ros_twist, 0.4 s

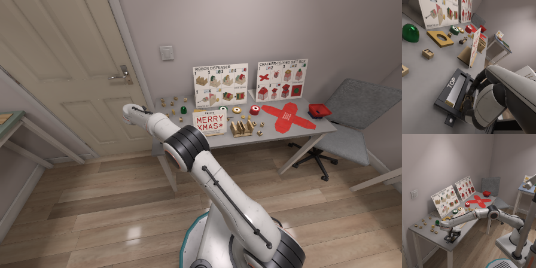R 436 527 27, -2 -1 -100, 44 -90 1, 5, tips 25 48 155, 26 84 157, 9 64 89, -14 60 80, -32 60 73. Base. Camera 13 184 721, 60 21 -77, 33 -95 0

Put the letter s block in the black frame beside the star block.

twist: {linear: {x: -0.001, y: 0.003, z: 0.003}, angular: {x: 0.00, y: 0.00, z: 0.00}}
gripper: {position: 0.007}
thumb: {thumb_x: -0.001, thumb_y: -0.023, thumb_z: 0.008}
index: {index_x: -0.003, index_y: 0.022, index_z: 0.008}
middle: {middle_x: 0.000, middle_y: 0.000, middle_z: 0.000}
ring: {ring_x: 0.000, ring_y: 0.000, ring_z: 0.000}
little: {little_x: 0.000, little_y: 0.000, little_z: 0.000}
cmd_vel: {linear: {x: 0.000, y: 0.000}, angular: {z: 0.000}}
